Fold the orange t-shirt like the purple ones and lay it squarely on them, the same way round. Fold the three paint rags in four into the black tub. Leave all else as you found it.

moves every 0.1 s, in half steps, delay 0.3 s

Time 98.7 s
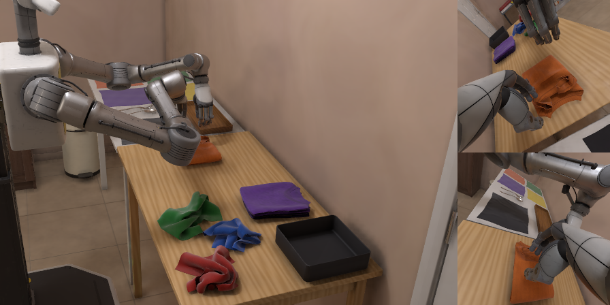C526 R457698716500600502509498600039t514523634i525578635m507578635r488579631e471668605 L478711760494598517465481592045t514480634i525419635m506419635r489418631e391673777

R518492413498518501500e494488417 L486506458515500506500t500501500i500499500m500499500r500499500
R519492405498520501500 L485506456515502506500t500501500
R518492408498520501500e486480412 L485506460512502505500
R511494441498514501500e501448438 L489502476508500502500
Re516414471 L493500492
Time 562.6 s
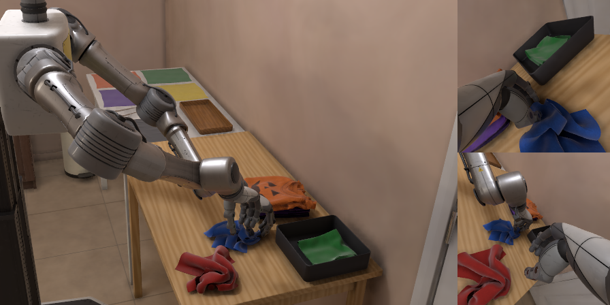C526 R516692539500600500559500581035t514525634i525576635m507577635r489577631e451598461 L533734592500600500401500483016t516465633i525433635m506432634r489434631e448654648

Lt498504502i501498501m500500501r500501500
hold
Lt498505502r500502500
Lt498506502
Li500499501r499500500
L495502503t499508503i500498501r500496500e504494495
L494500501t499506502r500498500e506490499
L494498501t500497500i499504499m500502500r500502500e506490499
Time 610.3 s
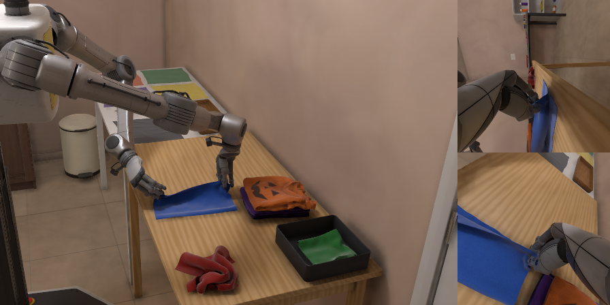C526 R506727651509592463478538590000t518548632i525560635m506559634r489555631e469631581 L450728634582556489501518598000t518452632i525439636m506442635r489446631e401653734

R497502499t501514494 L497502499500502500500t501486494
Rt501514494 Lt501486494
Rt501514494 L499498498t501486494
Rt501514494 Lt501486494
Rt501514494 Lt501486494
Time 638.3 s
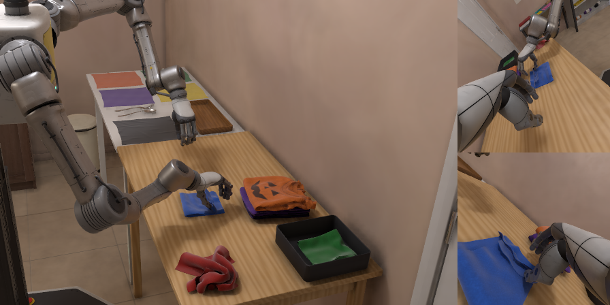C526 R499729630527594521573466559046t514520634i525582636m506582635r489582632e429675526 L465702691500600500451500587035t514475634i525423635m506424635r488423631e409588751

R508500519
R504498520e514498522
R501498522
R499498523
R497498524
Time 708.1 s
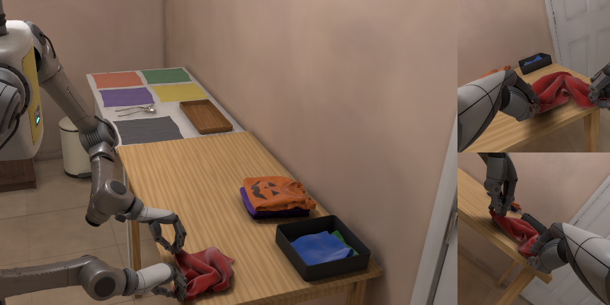C526 R475734519544587523577451541000t518548633i524560635m506558634r489555631e356684466 L471725555534591477409526468000t518452632i524439635m506440634r489445631e402680641

R512472505500504512500t501514494 L502484512496500500500t501487494
R515472508500506516500t501514494 L503486514496500500500t501487494
R518470508500506516500t501514494 L502486512496500500500t501487495
R518470508501506515500t501514494 L501486511t501487495
R518474508501506515500t501514494 L501490511497500499500t501487495
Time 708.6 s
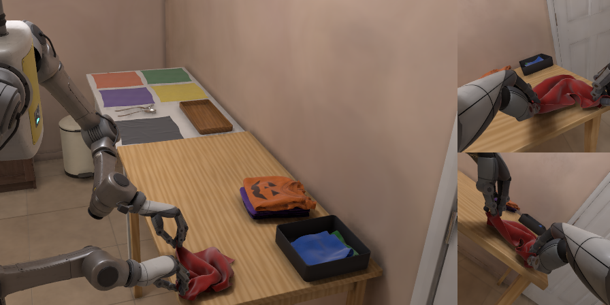C526 R477728520540589522580454539000t518548633i524560635m506557634r489555631e358684465 L472722558533591474408524468000t518452632i524439635m506440634r489445631e402678646

R513478507500506513500t501514494 L500492509t501487495
R510482506500504512500t501514494 L500492504498500501500t501487494
R505488504499502507500t501514494 L499494503t501487494
Rt501514494 Lt501487494
Rt501514494 Lt501487495
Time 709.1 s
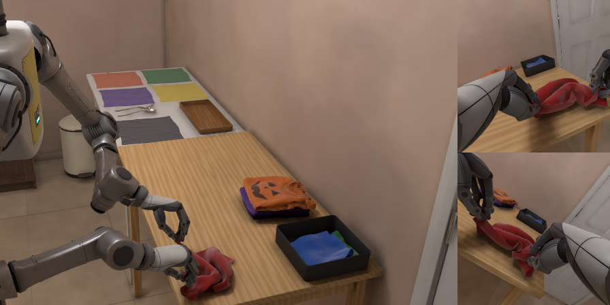C526 R482722521528594521588466534000t518548633i524560635m506557634r489555631e367686465 L473719561533590472408523467000t518451632i524439635m506440634r489445631e402677649

Rt501514494 Lt501487495
Rt501514494 Lt501487495
R500494500t501514494 L500494504497502499500t501487495
R503486501501500502500t501514494 L500488509497504499500t501487494
R506478503502500504500t501514494 L502480512498504501500t501487494e510484522
R507472505502500504500t501514494 L502474517496504502500t501487494e512482526
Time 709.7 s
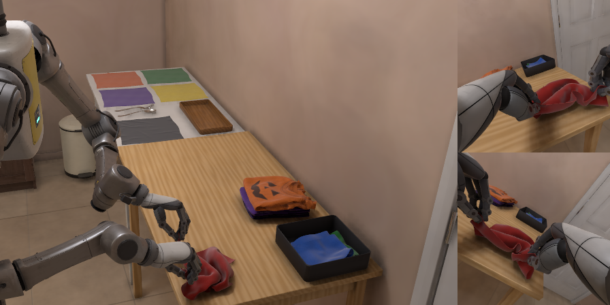C526 R482721522525595521589469533000t518548633i524560635m506557634r489555631e369686465 L473719561532590471408522467000t518452632i524439635m506440634r489445631e402677649

R508466507503500505500t501514494 L503470519496506500500t501487495e508480532
R509460509504500507500t501514494 L505466522496506500500t501487495
R512458509504500507500t501514494 L506462524494506501500t501487495
R515458510504500507500t501514494 L508460527494506501500t501487495
R513456511504500507500t501514494 L509460529494506501500t501487494
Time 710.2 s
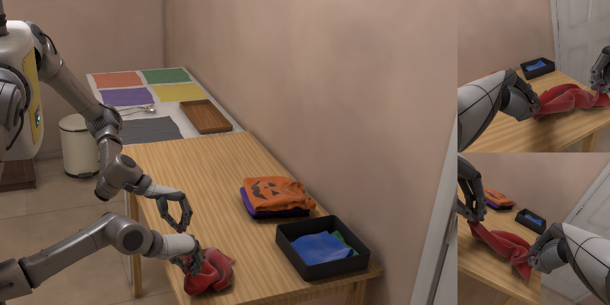C526 R484714523521595523590472532000t518548633i524560635m506557634r489555631e374686463 L474712565530589467407521471000t518452632i524439635m506440634r489445631e403673656

R513454511504500507500t501514494 L509460529496506500500t501487494e510466540
R513456511504500507500t501514494 L508460527496506500500t501487494
R513458511504502507500t501514494 L508462527495504503500t501487495
R514460513503502505500t501514494 L509462529495502503500t501487495
R513460516503500505500t501514494 L509462529t501487495
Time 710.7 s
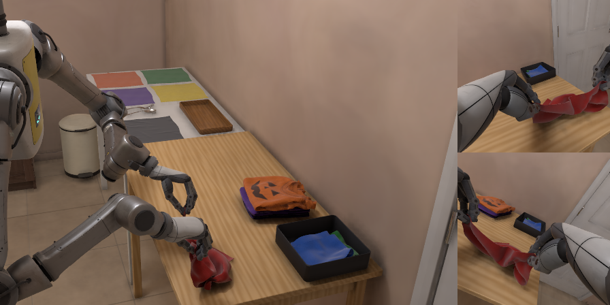C526 R488703526515595527592477531000t518548633i524560635m506557634r489555631e385686461 L477702572527588461405519475000t518452632i524439635m506440634r489445631e405666666

R512460518503502505500t501514494 L509462529496500500500t501487495e504468532
R514458522506502506500t501514494 L511460533496500500500t501487494
R515456524506502506500t501514494 L510460535496502502500t501487494
R514456526503502505500t501514494 L510458535496502502500t501487494
R514458529503504505500t501514494 L512458534496500500500t501487495
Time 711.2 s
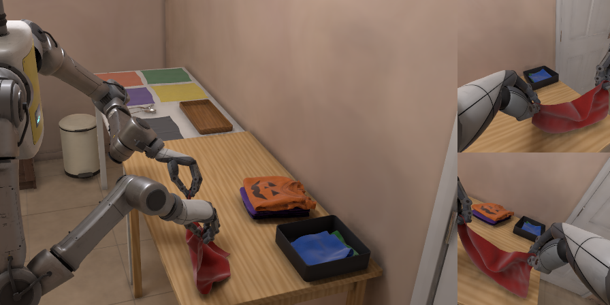C526 R492692530510595530594481529000t518548633i524561635m506557634r489555631e396686463 L480692580526586456404516476000t518451633i524439635m506440634r489445631e405658675

R514460529506504506500t501514494 L512460534496500502500t501487495
R515460528505502504500t501514494 L513464536496500502500t501487495e501458531
R515464528505502504500t501514494 L514466534t501487495e501458531
R514470529t501514494 L514468534498500501500t501487494e498462526
R513472527502502504500t501514494 L513472532496500502500t501487494e496466525
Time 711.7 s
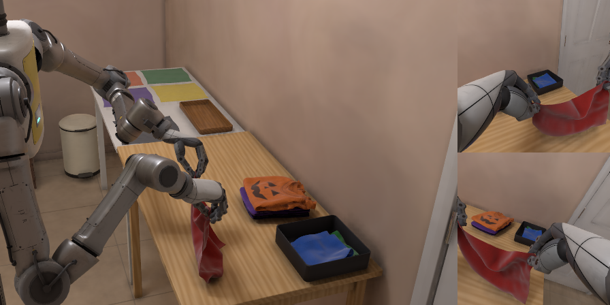C526 R496681538505594534596485525000t518548633i524561635m506557634r489555631e409686469 L484681589524585453404514476000t518452632i524439635m506440634r489445631e405649684

R513476525502500504500t501514494 L513476532t501487494e495468523
R514478526502500504500t501514494 L514480534498500501500t501487495
R517480527t501514494 L515480533498500501500t501487495
R518482529503500501500t501514494 L516482534498500501500t501487495
R516482530t501514494 L516482534498500501500t501487495
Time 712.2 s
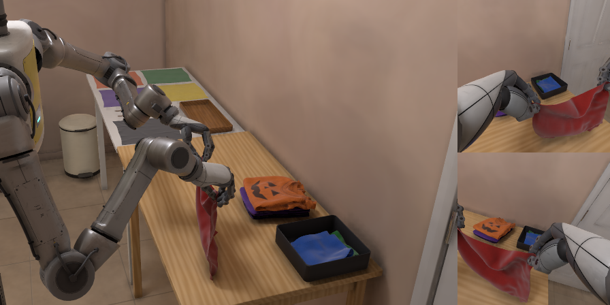C526 R501674546502593536596488524000t518548633i524561635m506557634r489555631e421684476 L488674598523584451404512476000t518452632i524440635m506440634r489445631e404639691

R517482532501500502500t501514494 L516482534498500501500t501487494
R517484532501500502500t501514494 L516484534498500501500t501487494
R518484529501500502500t501514494 L515484533t501487494
R516486525501500502500t501514494 L515486533498500501500t501487495
R515488524t501514494 L515488528t501487495e498470513
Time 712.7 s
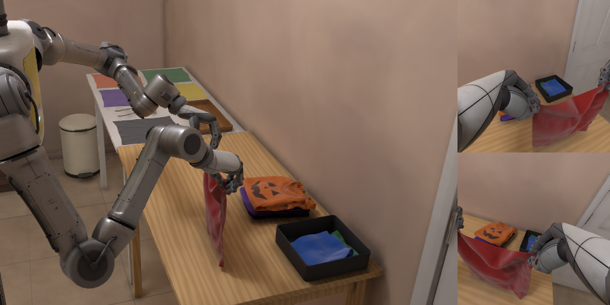C526 R506669554500593537597490524000t518548633i524561635m506557634r489555631e430682483 L493670608521584449403510476000t518452632i524439635m506440634r489445631e402631696

R512490523503500501500t501514494 L513488525t501487495
R511490521t501514494 L511488521t501487494
R508492514t501514494 L507492517498500501500t501487494
R506494511t501514494 L506494511t501487495
R503496505t501514494 L503496505t501487495
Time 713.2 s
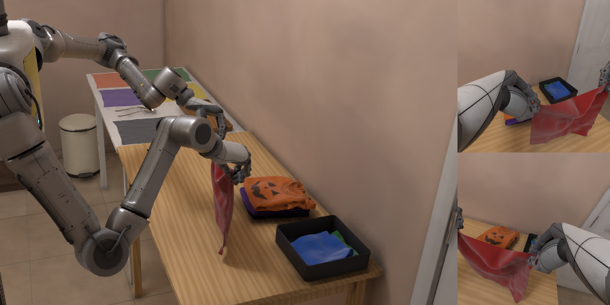C526 R511667562499592538597491524000t518548633i524561635m506557634r489555631e437679489 L497667616521583448403509476000t518452633i524439635m506440634r489445631e400624700

Rt501514494 Lt501487495
Rt501514494 Lt501487494
Rt501514494 Lt501487494
Rt501514494 Lt501487494
Rt501514494 Lt501487495
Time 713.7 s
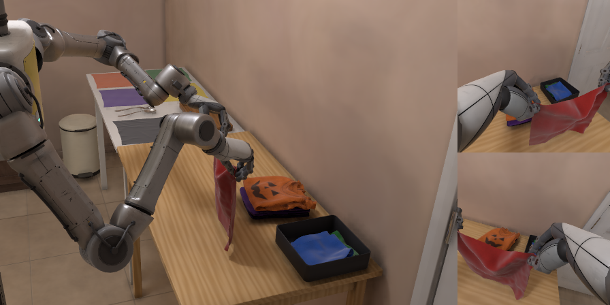C526 R512666564499592538597491524000t518548633i524561635m506557634r489555631e439678492 L499666618520583448403508476000t518452633i524439635m506440634r489445631e399622701

Rt501514494 Lt501487495
R498498496t501514494 L497500495t501487495
Rt501514494 Lt501487494
Rt501514494 L498498496t501487494
R498498496t501514494 Lt501487495
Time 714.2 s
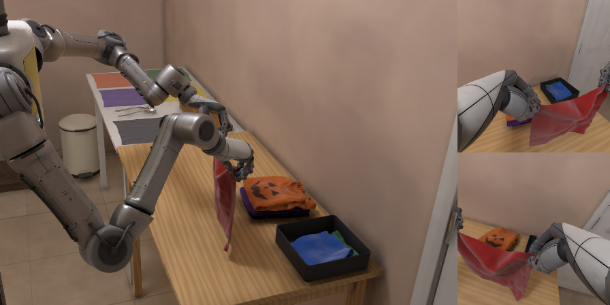C526 R512666564499592538597491524000t518548633i524561635m506557634r489555631e439678492 L499666618520583448403508476000t518452632i524440635m506440634r489445631e399622701

Rt501514494 Lt501487495
Rt501514494 Lt501487495
Rt501514494 Lt501487494
Rt501514494 Lt501487494
Rt501514494 Lt501487494
Rt501514494 Lt501487495
Rt501514494 Lt501487495
